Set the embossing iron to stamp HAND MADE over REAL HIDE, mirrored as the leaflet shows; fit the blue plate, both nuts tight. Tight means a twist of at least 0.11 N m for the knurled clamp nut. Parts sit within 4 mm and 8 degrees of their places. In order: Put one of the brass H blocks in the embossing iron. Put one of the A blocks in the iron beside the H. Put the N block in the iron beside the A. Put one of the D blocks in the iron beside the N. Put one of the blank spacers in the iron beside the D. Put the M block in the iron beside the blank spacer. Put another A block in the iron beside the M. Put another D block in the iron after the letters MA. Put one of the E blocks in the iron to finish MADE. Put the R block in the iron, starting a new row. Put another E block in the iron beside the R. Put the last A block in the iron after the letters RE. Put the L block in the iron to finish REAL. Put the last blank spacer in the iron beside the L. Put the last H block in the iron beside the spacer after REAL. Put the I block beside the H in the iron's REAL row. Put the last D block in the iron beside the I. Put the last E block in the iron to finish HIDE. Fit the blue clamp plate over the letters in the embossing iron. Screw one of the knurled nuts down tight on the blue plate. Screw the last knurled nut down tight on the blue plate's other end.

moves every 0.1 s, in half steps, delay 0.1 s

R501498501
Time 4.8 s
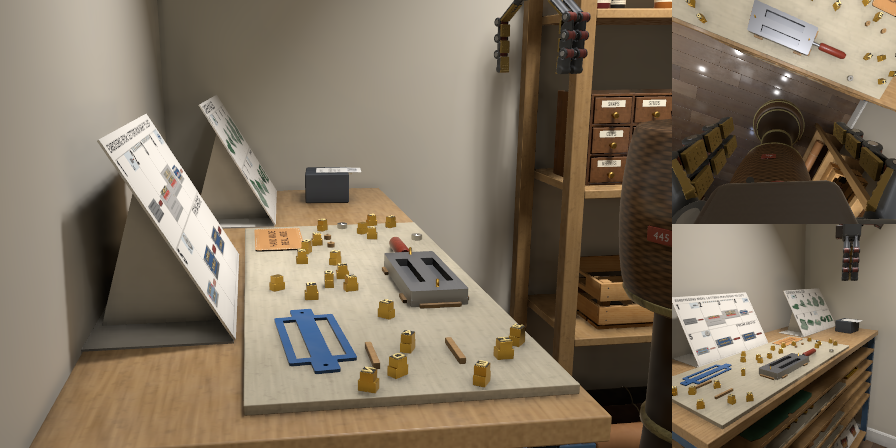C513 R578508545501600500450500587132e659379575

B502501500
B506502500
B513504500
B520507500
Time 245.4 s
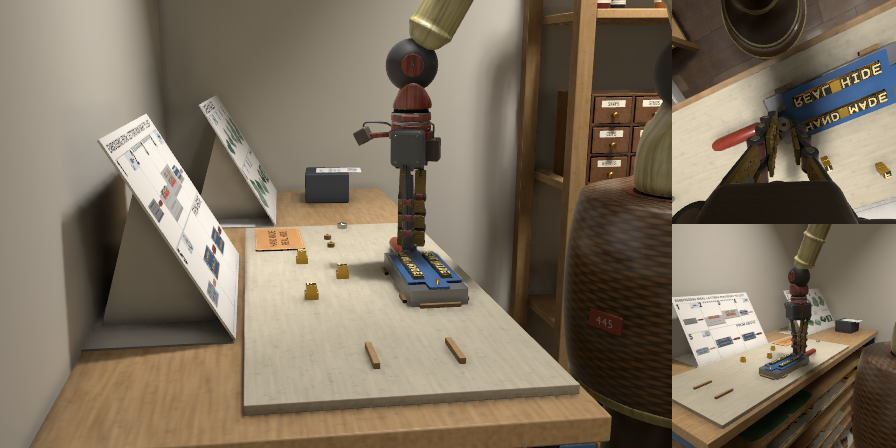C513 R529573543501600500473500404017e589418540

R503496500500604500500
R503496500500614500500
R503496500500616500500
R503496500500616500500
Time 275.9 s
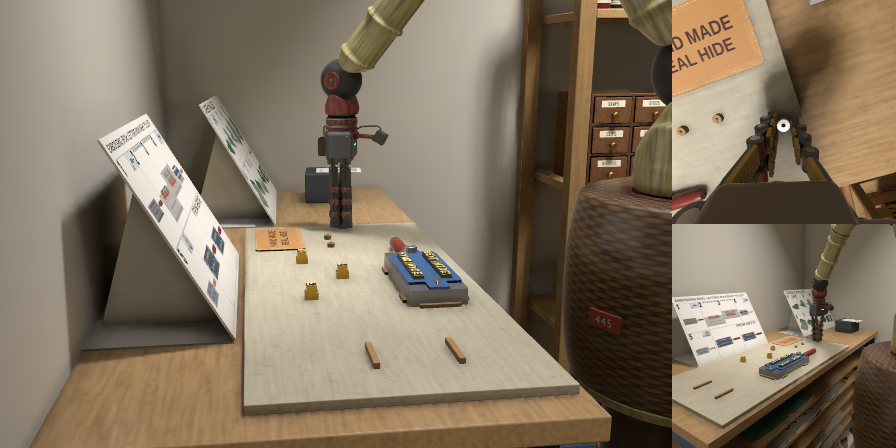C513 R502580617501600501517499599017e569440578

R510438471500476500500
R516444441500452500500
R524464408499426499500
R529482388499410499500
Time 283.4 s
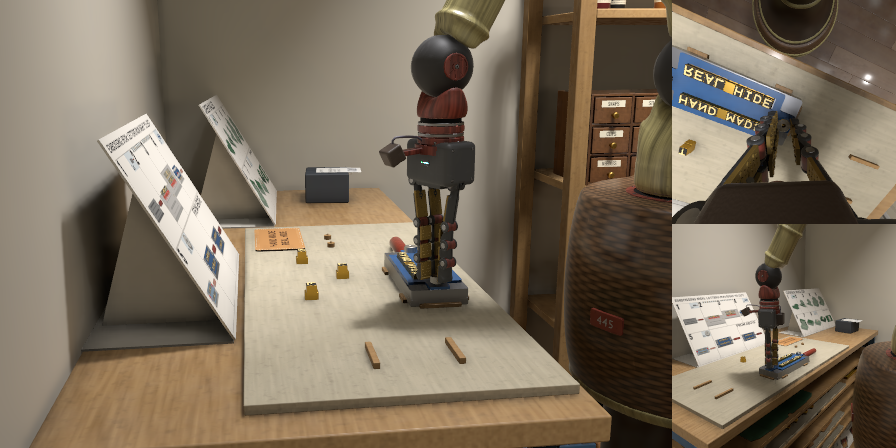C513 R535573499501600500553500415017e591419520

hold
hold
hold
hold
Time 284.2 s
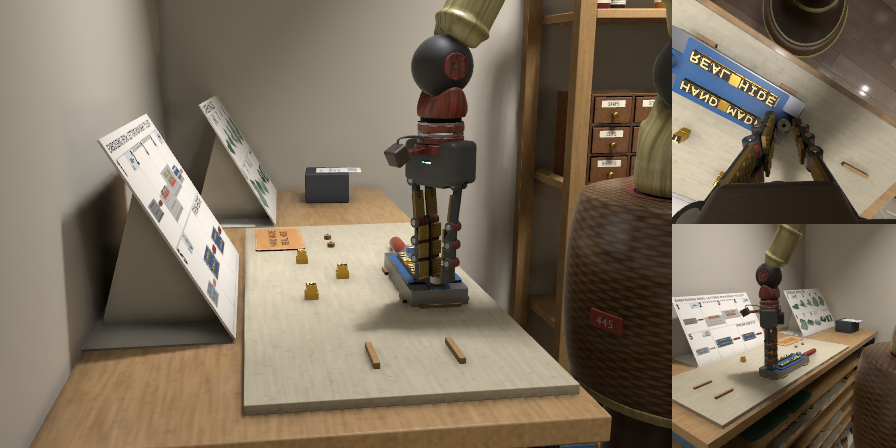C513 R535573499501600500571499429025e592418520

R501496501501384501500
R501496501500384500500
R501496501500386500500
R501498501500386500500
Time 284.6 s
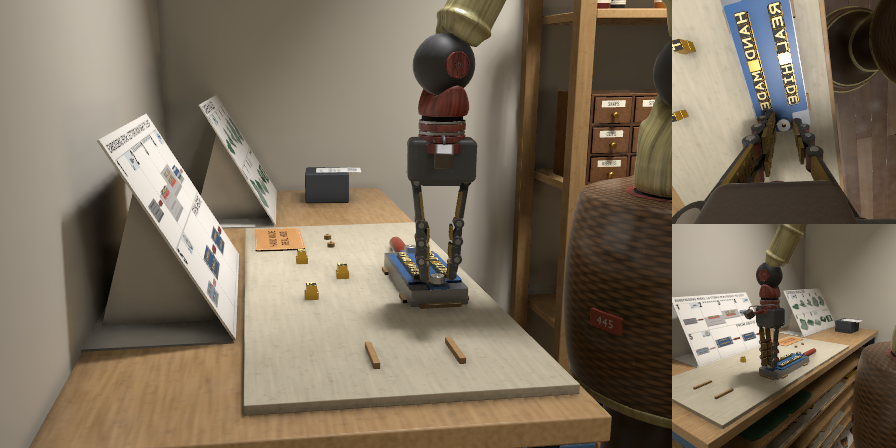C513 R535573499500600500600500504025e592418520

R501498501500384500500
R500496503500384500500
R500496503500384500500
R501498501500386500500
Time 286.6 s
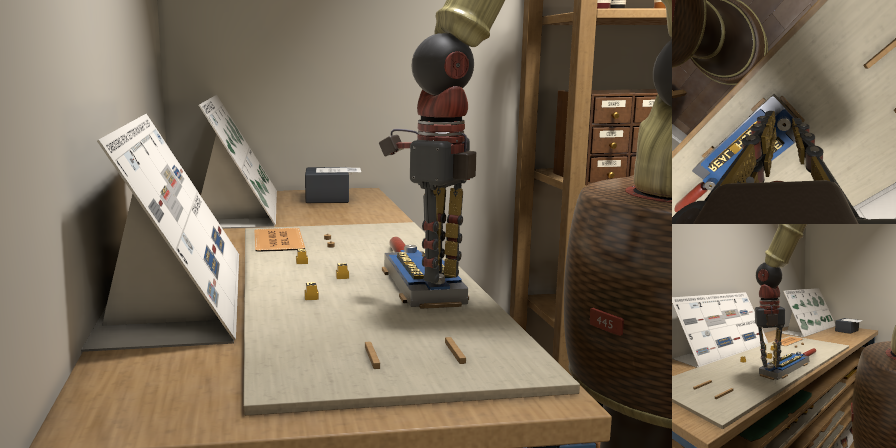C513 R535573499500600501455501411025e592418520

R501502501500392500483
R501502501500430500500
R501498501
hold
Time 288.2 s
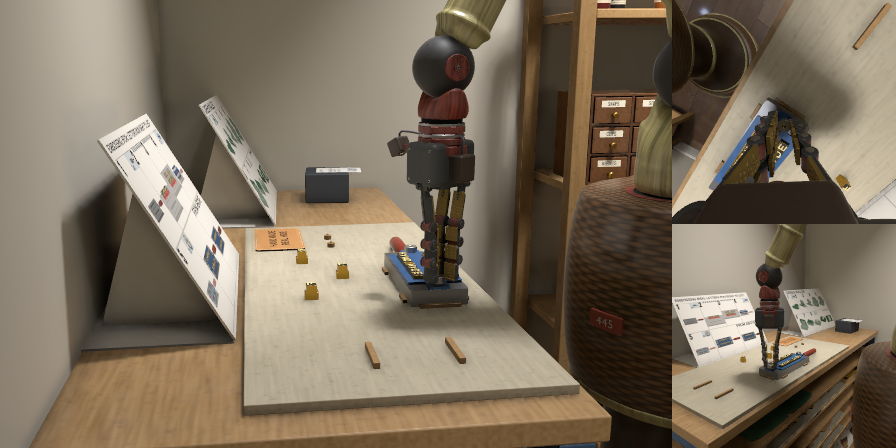C513 R535573499500600500421500439017e592418520

R501496501500614500500
R502496504499614499500
R502496504497616500500
R503496503500616500500
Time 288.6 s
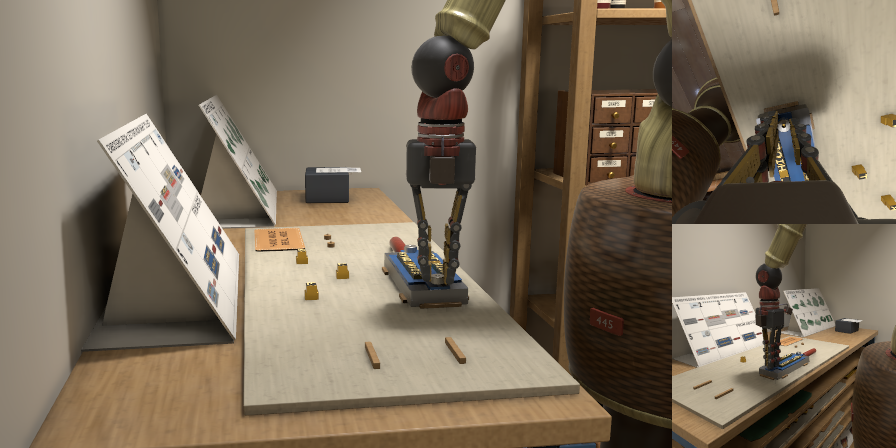C513 R535574499501600500402501517017e591419520

R501496501500616500500
R503496503500614500500
R503496503500614500500
R503496503500616500500
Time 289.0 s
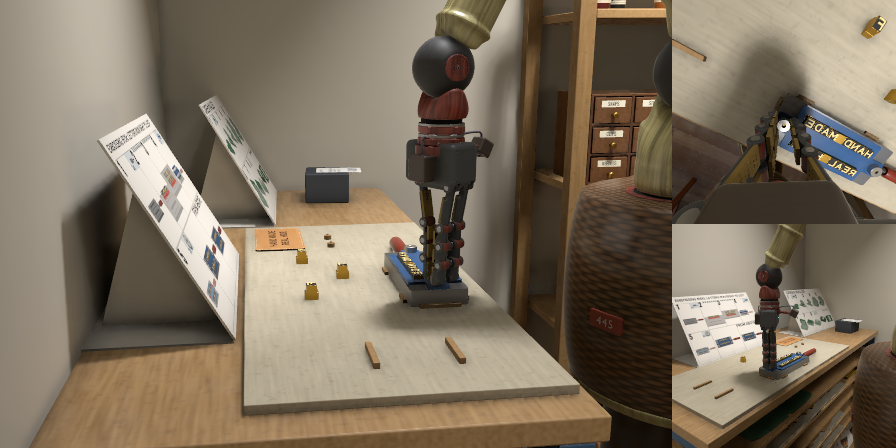C513 R535574499500600500447500585017e592418520

R502496504500616500500
R503496503499616501500
R503496503499616501500
R503496503497614500500
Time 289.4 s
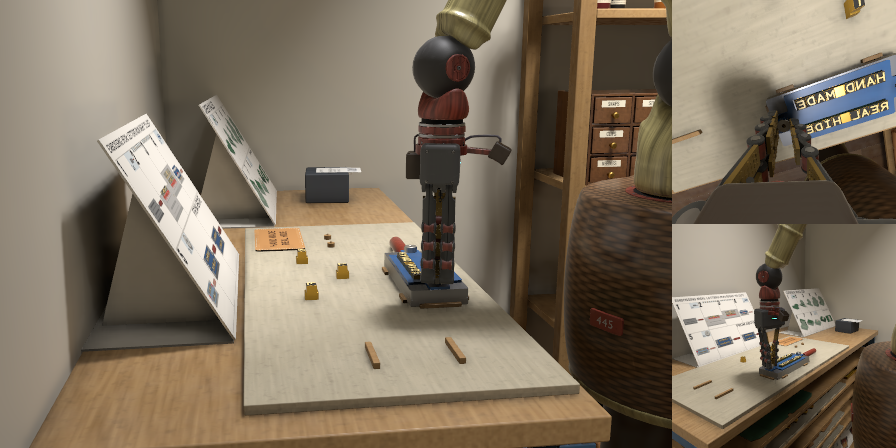C513 R535574499500600501528499596017e592418520

R503496503499614499500
R503496503499616499500
R503496503500616500500
R503496503500614500500
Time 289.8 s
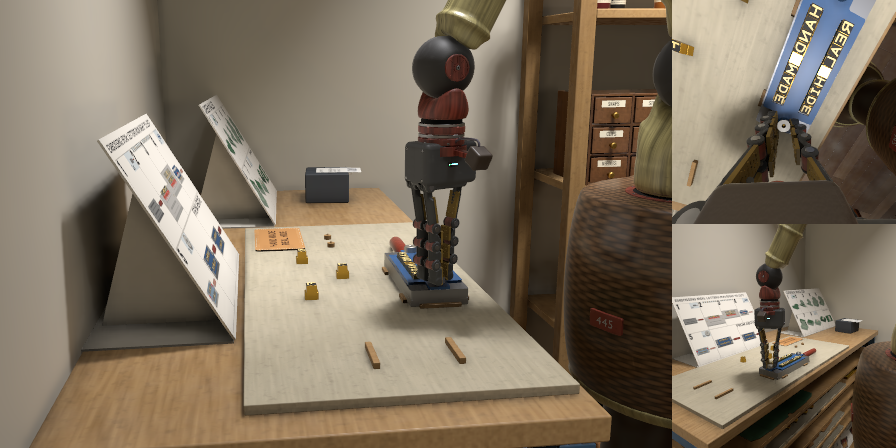C513 R535574499500600500590500543017e592418520

R503496503500614500500
R503496503500616500500
R503496503500616500500
R503496503500616500500
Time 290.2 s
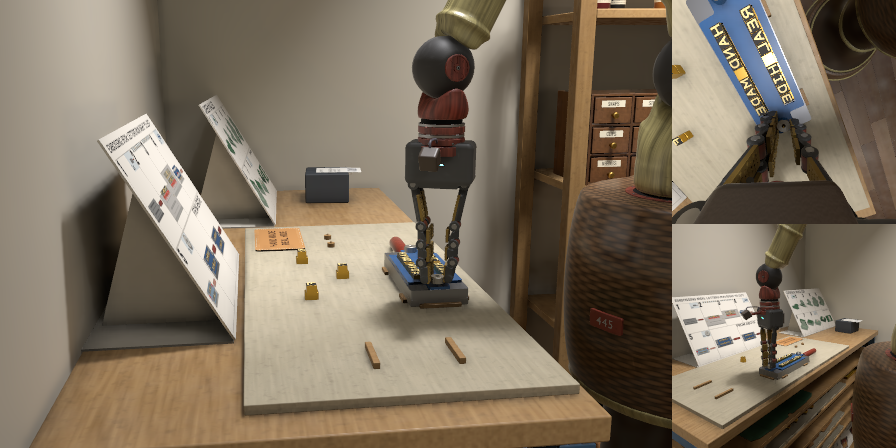C513 R535574499500600500593500462017e592418520

R503496503500608500500
R503496503500568500500
R503496503500526500500
hold
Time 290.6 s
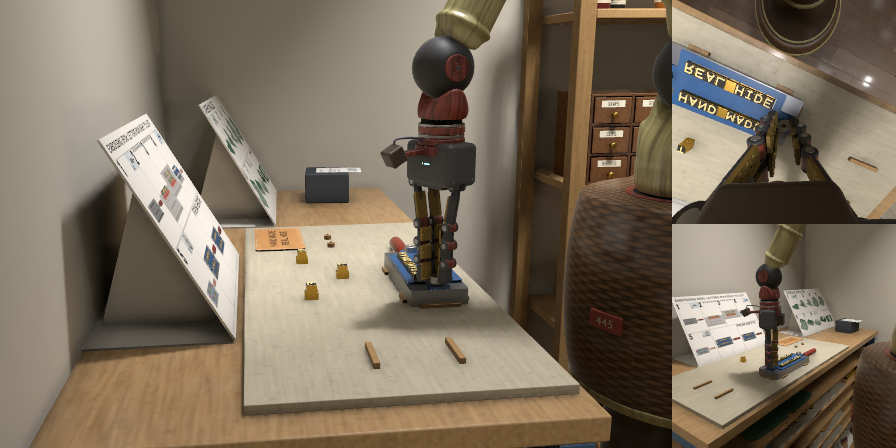C513 R535574499500600500554500416017e592419520

hold
R503496503500498500514
R503496503500498500508
hold
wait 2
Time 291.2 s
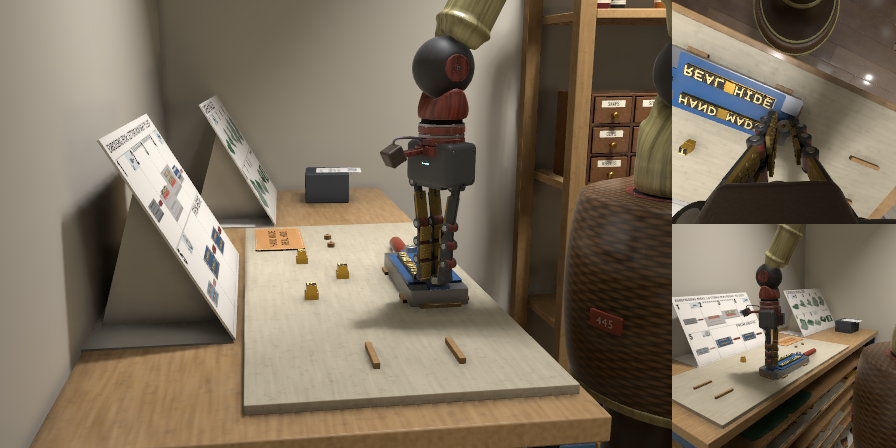C513 R535574499500600500553500415020e592418520

hold
hold
hold
hold
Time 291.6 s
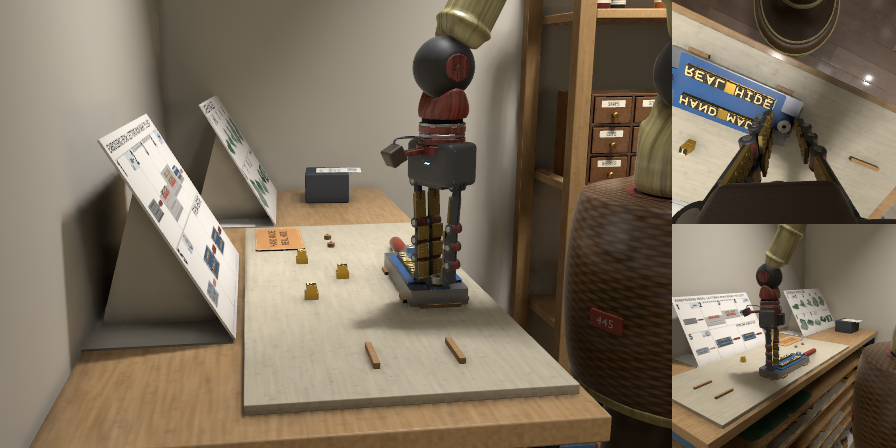C513 R535574499500600500554500416030e592419520

hold
R501496501499494501500
R501494501500454500500
R501490501500412500500
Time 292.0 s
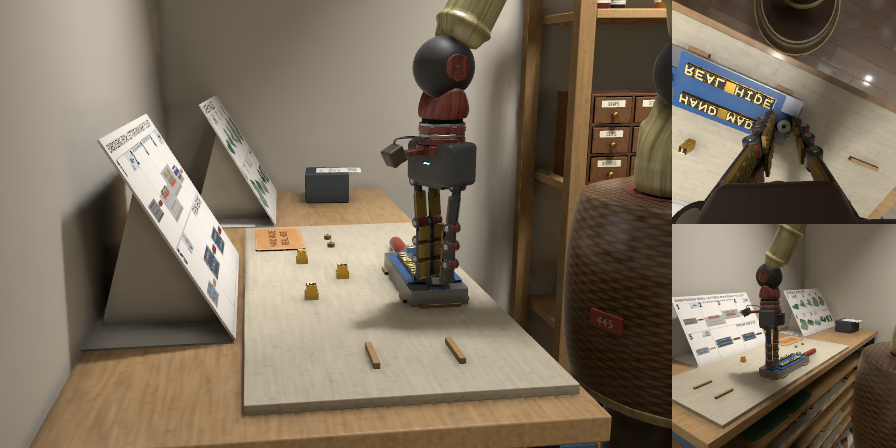C513 R535573499500600500555500417025e592418520

R501490501500390500500
R500494503500386500500
R500498503500384500500
R501498501500384500500
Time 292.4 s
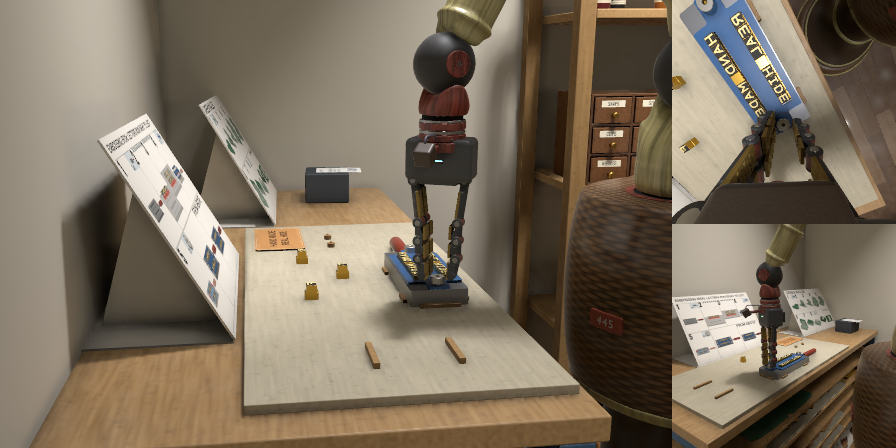C513 R535572499500600500596500473025e592418520

R501496501500384500500
R501496501500384500500
R500496503500386500500
R501498501500386500500
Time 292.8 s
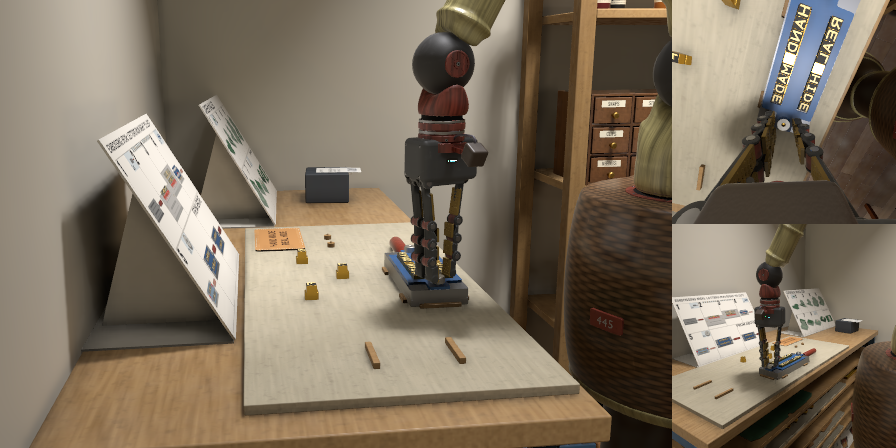C513 R535572499500600500584500554025e592418520

R501498501500384500500
R501498501500384500500
R500496503500386500500
R501496501500386500500
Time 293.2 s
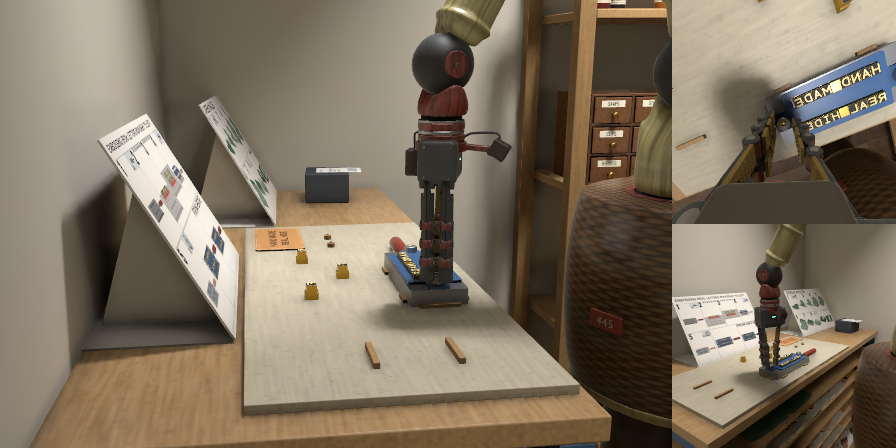C513 R535572499501600500516500599025e592418520

R501498501500384500500
R501498501499384501500
R501498501499386501500
R501496501501386501500
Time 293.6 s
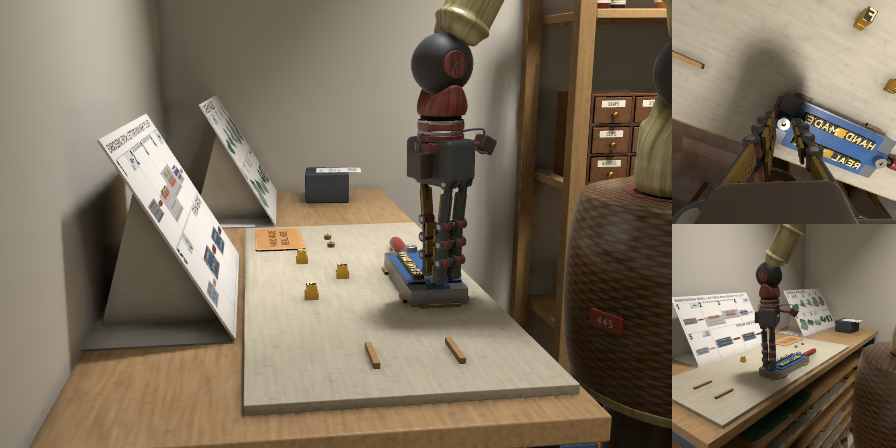C513 R535573499501600500437501578025e592418520

R501496501501384501500
R500496500500384500500
R501498501500386500500
R501498501500386500500
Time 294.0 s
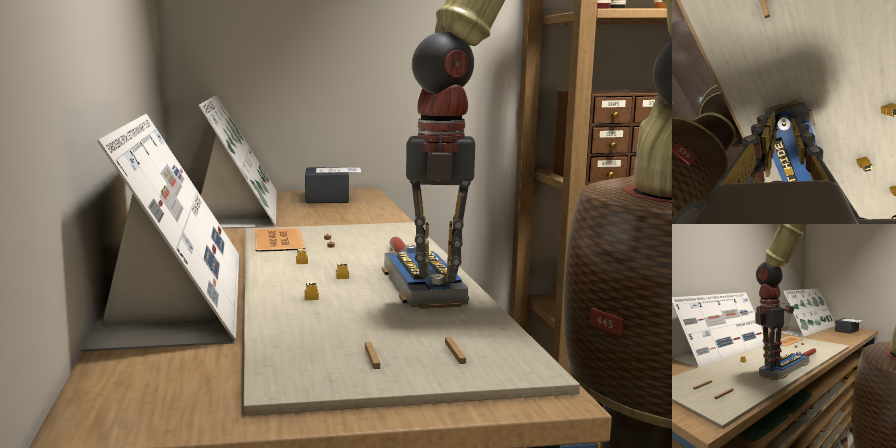C513 R535572499501600500400501506025e592418520

R501498501499384501500
R501496501499384501500
R503496503501384501500
R501498501501386501500
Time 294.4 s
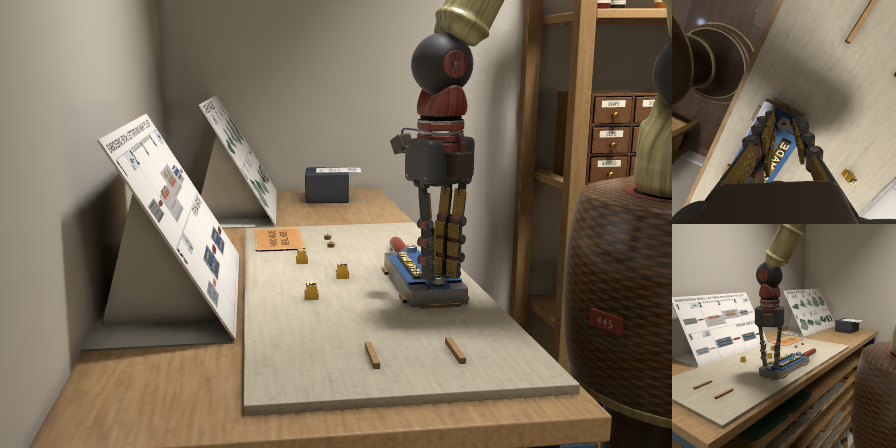C513 R535572499501600499429500430025e592418520

R503500500500386500500
R501502501500392500483
R501500501500430500500
hold
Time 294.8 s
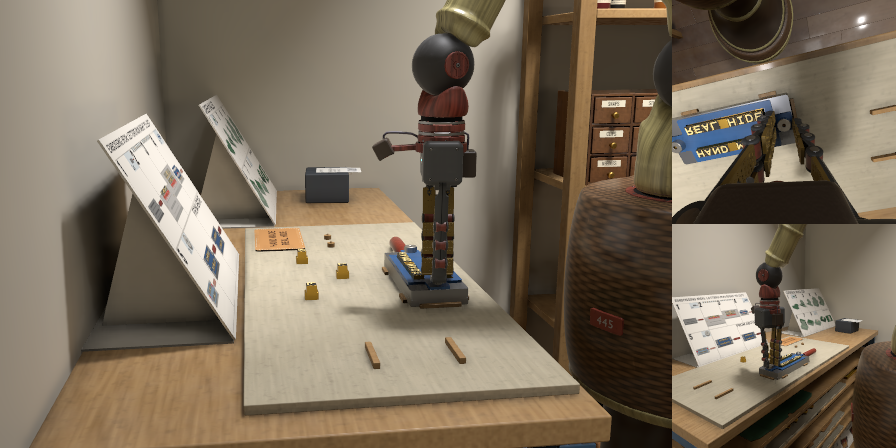C513 R535573499501600500503500400025e592418520

hold
hold
hold
hold
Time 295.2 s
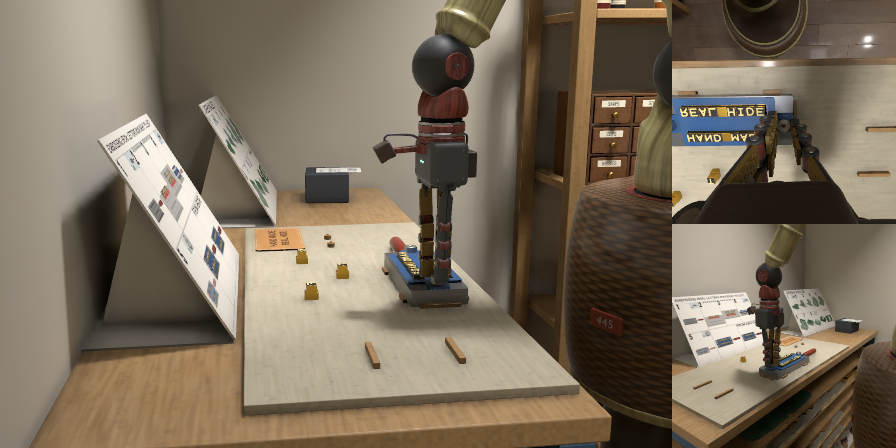C513 R535573499501600500514500401018e592418520

hold
R502498504500508500500
R500498503500546500500
R500498503500588500500
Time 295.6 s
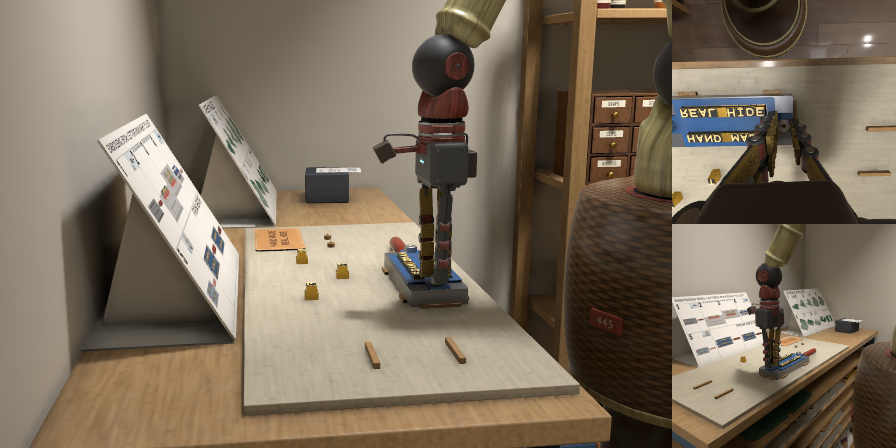C513 R535573499501600500512500401017e592418520

R500498503500610500500
R502498504500616500500
R502498504500616500500
R502498504500616500500
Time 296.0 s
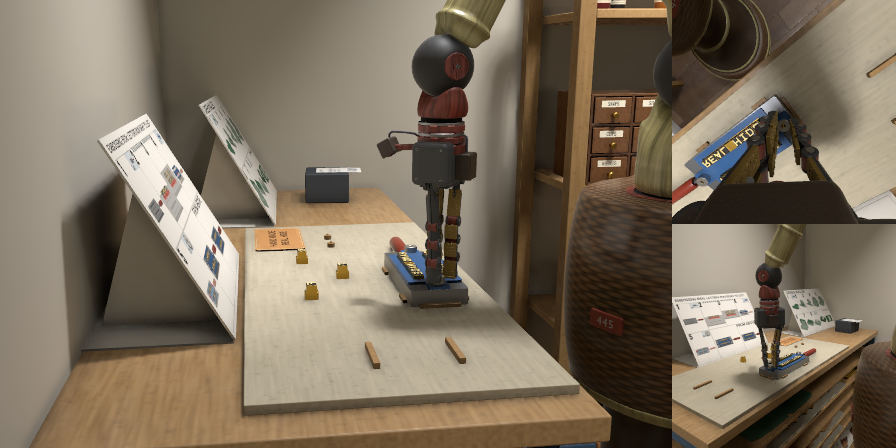C513 R535573499501600500444500417017e592418520

R502498504500616500500
R502498504500616500500
R502498504500616500500
R502498504500616500500
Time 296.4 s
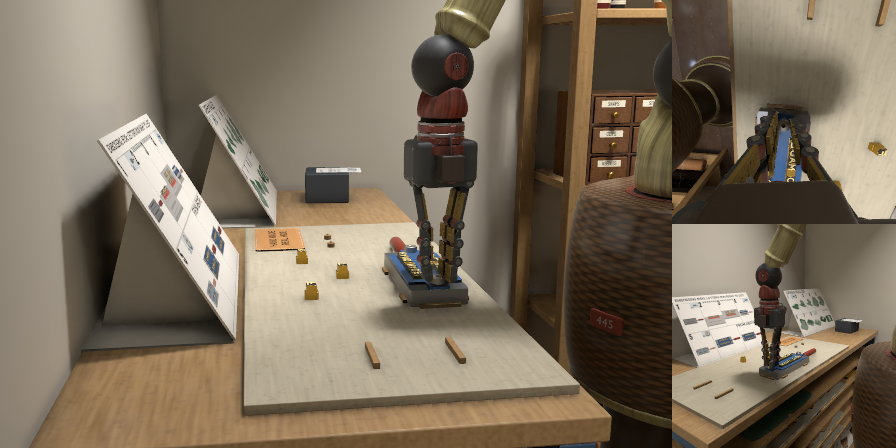C513 R535573499500600500401500486017e592418520

R504498504500616500500
R504498504499614499500
R504498504499614499500
R503498503500616500500
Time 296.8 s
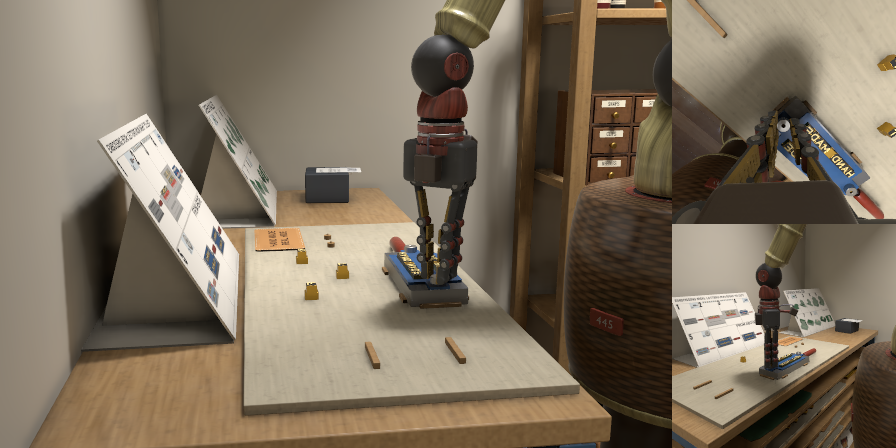C513 R535573499500600500423500564017e592418520

R503498503500616500500
R503498503499616499500
R503498503499616499500
R503498503499616499500
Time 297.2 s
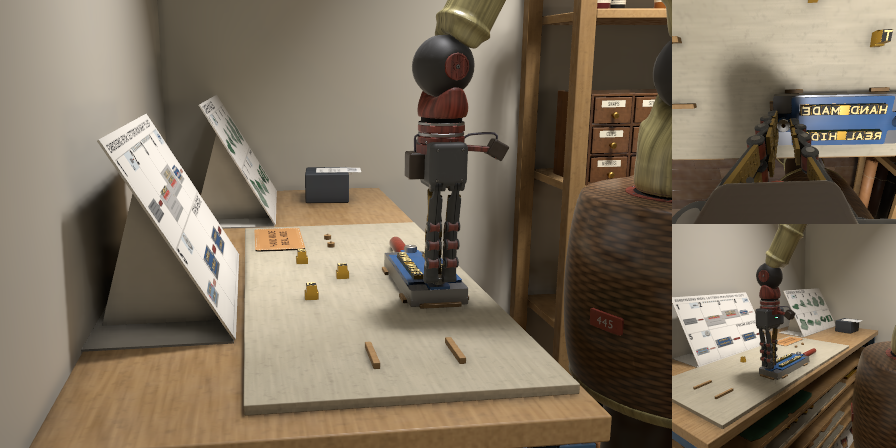C513 R535573499500600500497500600017e592418520

R504498501499614499500
R504498501499614499500
R504498501500616500500
R503498500500616500500
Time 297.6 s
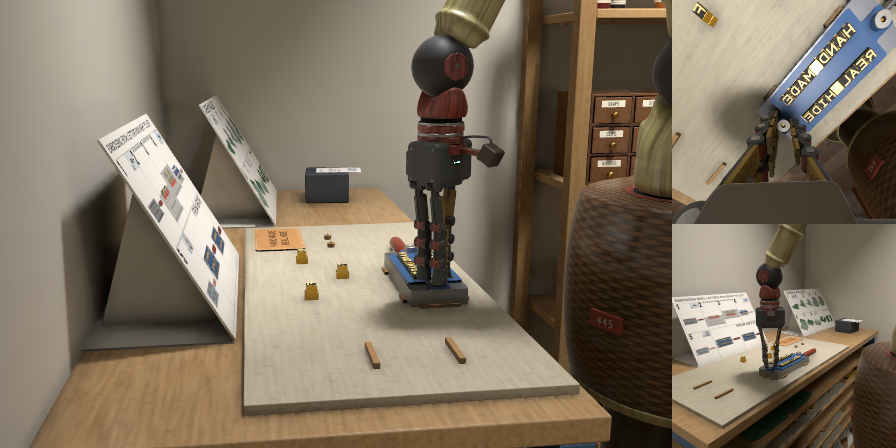C513 R535573499501600500572500570017e592418520

R501498501500616500500
R501498501499616499500
R501498501500614500500
R501498501500614500500
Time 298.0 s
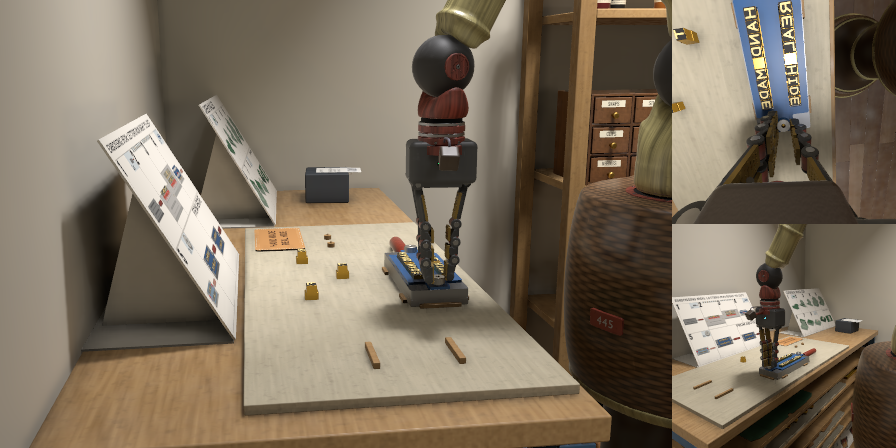C513 R535573499501600500600499493017e592418520

R501498501500614500500
R501498501500608500500
R501498501500570500500
hold
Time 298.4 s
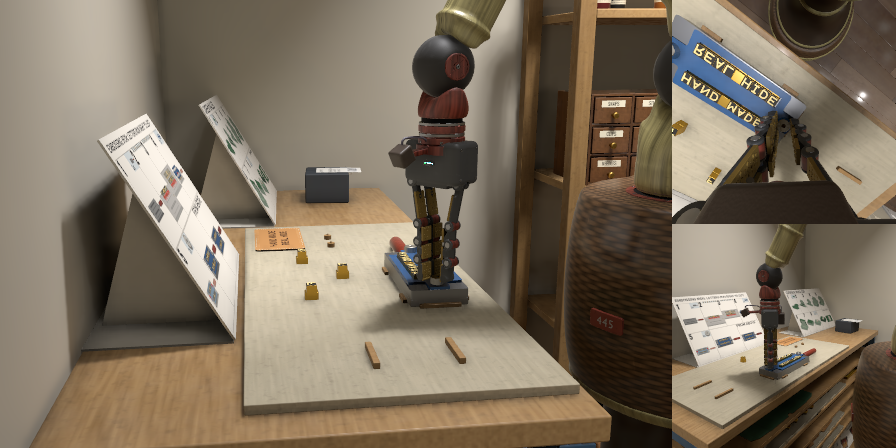C513 R535573499501600500563500422017e592418520

R500498503500504500500
hold
R500498503500500500514
R500498503500500500508
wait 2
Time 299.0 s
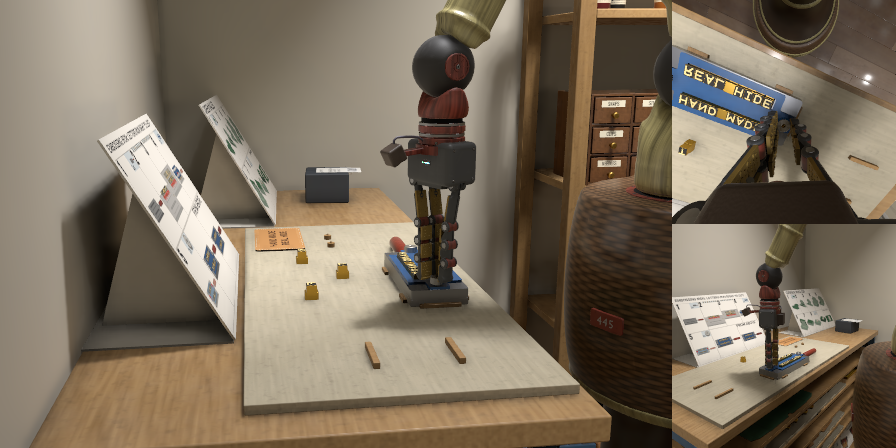C513 R535573499501600500553500415017e592418520

hold
R501496501
R503496500500492500500
R501494501500454500500
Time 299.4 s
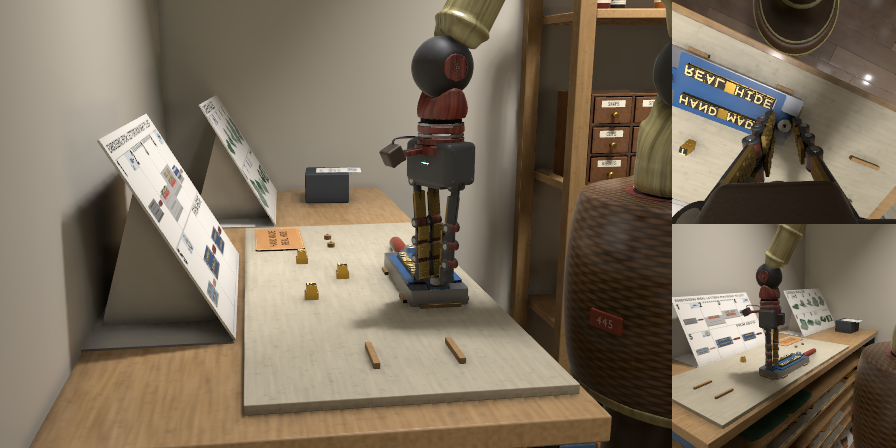C513 R535573499501600500553500415025e591418520

R501492501500412500500
R500492503499390501500
R501494501499384501500
R501496501500384500500
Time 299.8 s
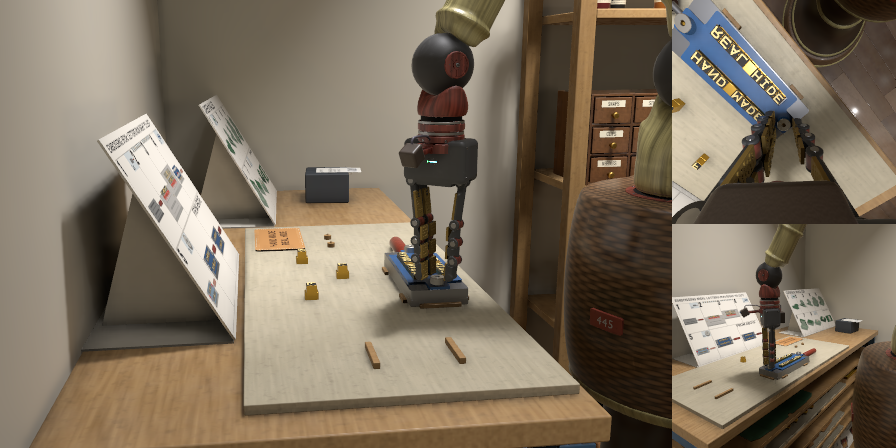C513 R535573499501600500589500454025e592418520

R501498501500384500500
R500498503500386500500
R500498503500386500500
R501496501500384500500
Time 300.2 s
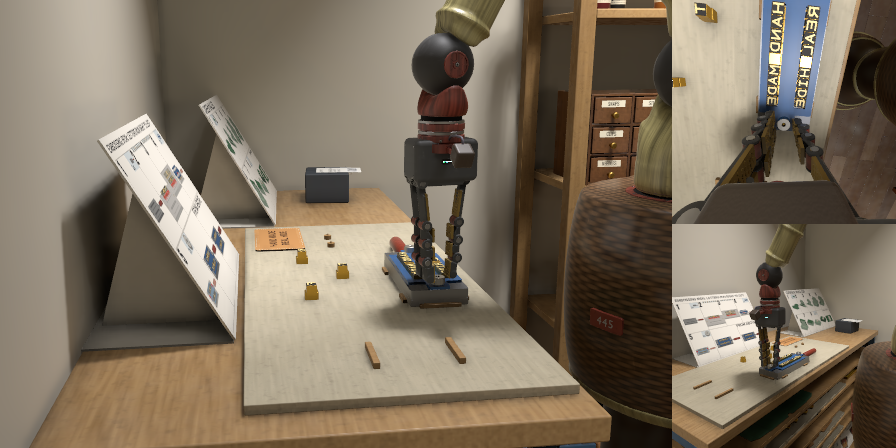C513 R535573499501600500594499535025e592418520

R501496501500384500500
R501496501500386500500
R501498501499386501500
R501498501499384501500
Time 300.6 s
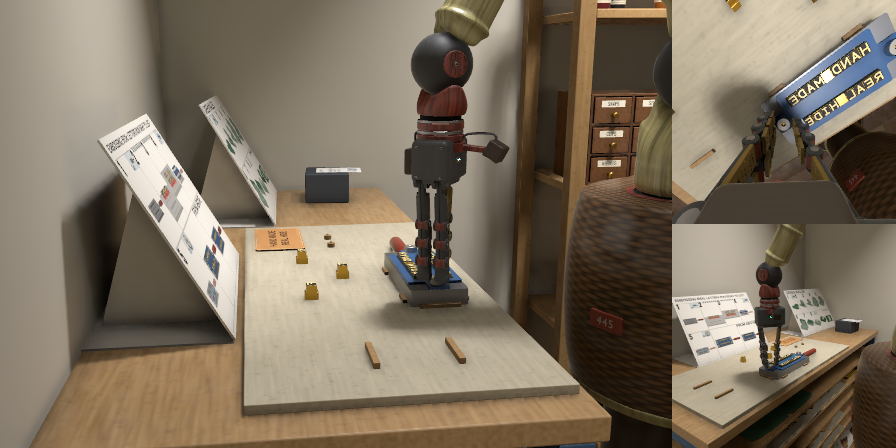C513 R535572499501600500537500593025e592418520

R500498503500384500500
R500496503501386501500
R501498501501386501500
R503498500500384500500
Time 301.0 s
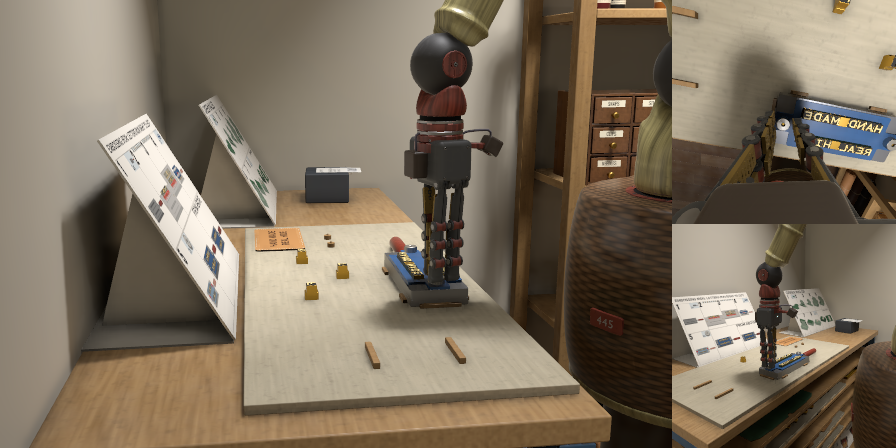C513 R535573499501600500455500589025e592418520

R501498501500384500500
R500496500499386501500
R501496501499386501500
R501496501500386500500
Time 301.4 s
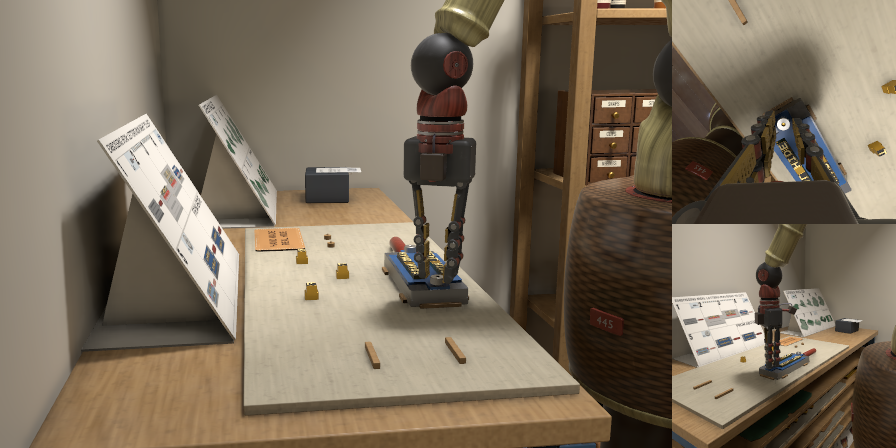C513 R535573499501600500404501527025e592418520

R501498501501384501500
R501498501501384501500
R501498501500386500500
R501496501500386500500
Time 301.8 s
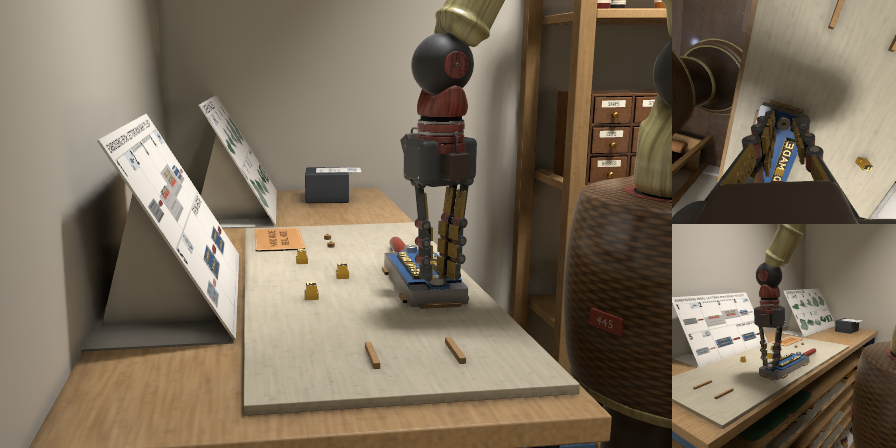C513 R535573499500600500416501446025e592418520

R501496501500384500500
R501500501499384501500
R501502501499394501483
R503502503500432500500
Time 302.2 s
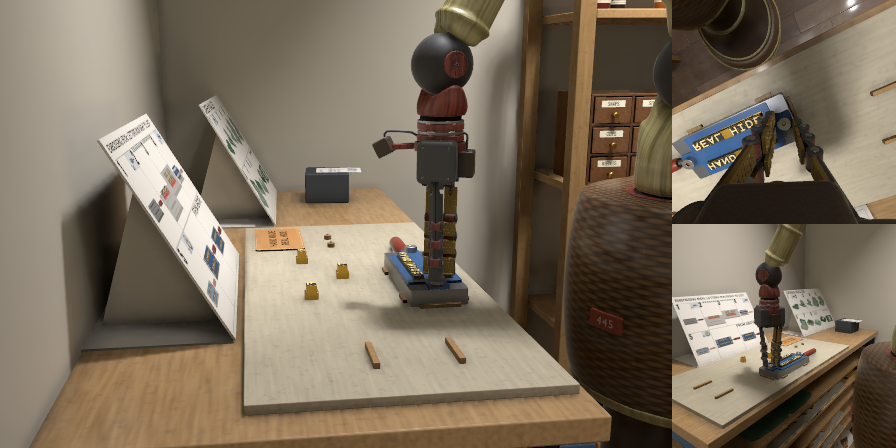C513 R535573499501600500484500401025e592418520

hold
R501496501500496500500
hold
hold
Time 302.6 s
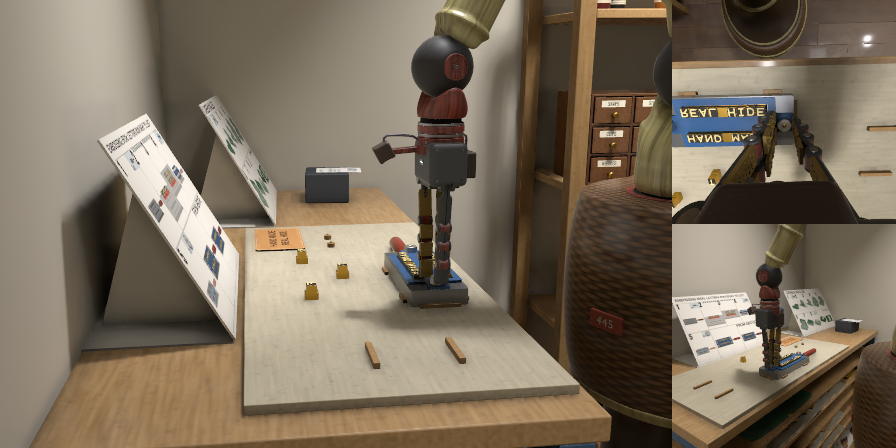C513 R535573499501600500514500401020e592419520

hold
hold
hold
hold
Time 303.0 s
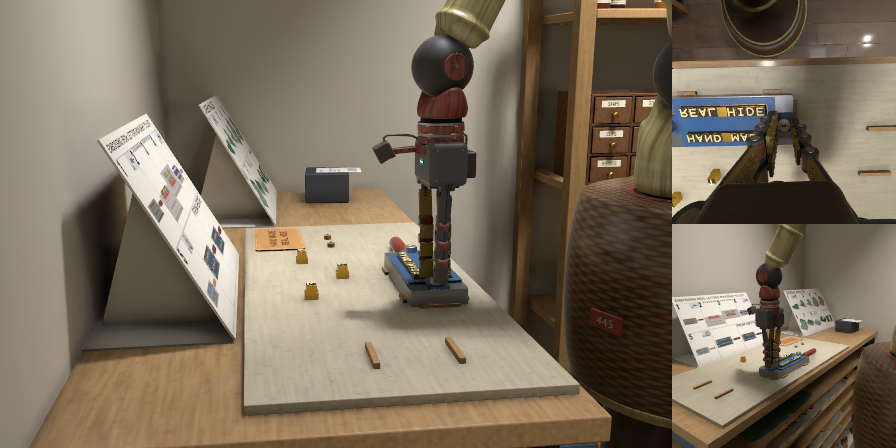C513 R535573499501600500514500401017e592418520

R501498501500508500500
R501498501500546500500
R501498501500588500500
R501498501500610500500
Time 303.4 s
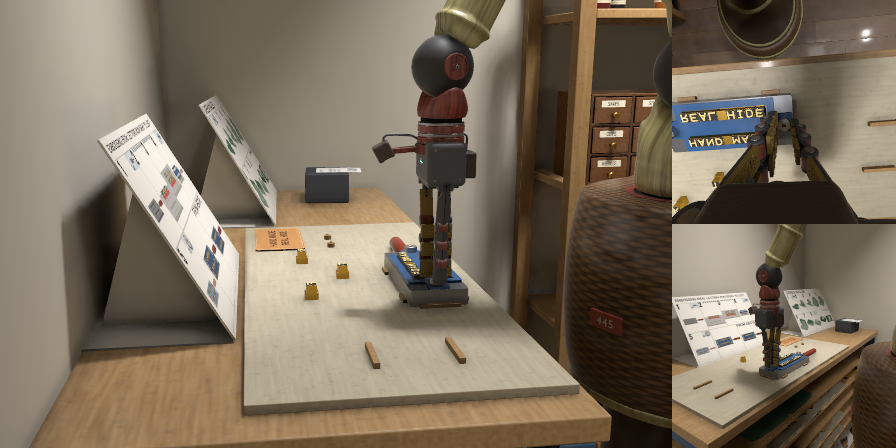C513 R535573499501600500501500400017e592419520

R501498501500614500500
R501498501500616500500
R500498503499616499500
R500498503499616499500
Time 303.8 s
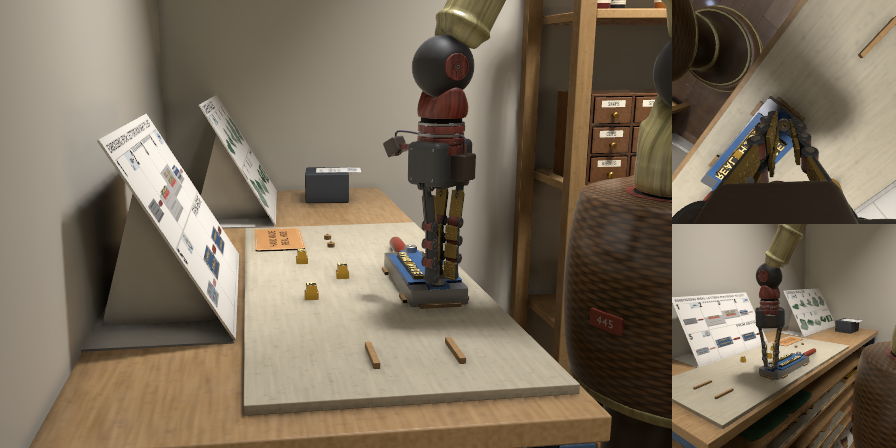C513 R535573499500600500428500431017e592418520

R501498501500614500500
R501498501500614500500
R500498503500616500500
R500498503499616499500
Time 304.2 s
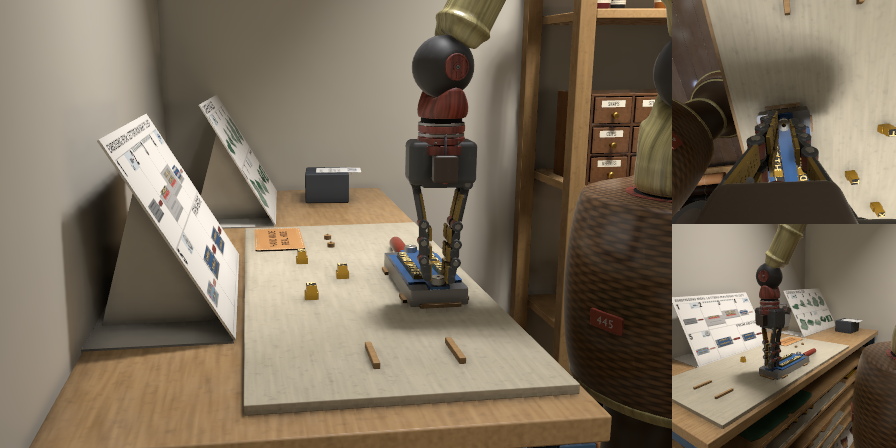C513 R535573499500600500400500507017e592418520

R500498503499616499500
R500498503500616500500
R500498503500614500500
R500498503499614499500
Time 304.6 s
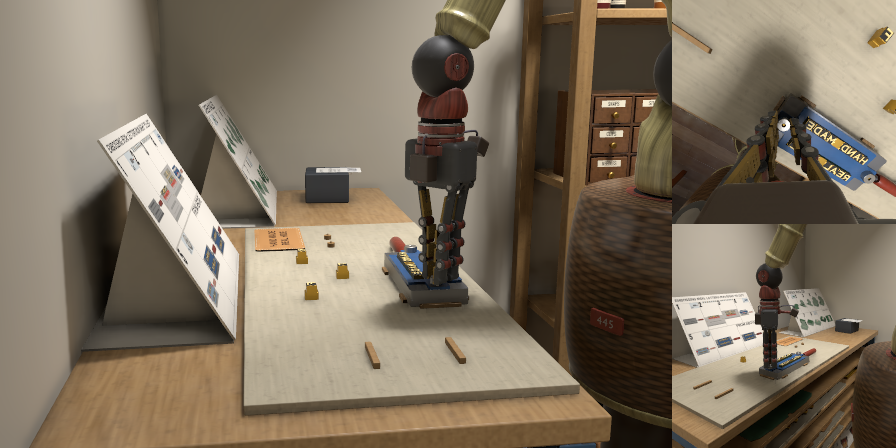C513 R535573499500600500439500579017e591419520

R500498503499616499500
R500498503500616500500
R500498503500614500500
R500498503500614500500
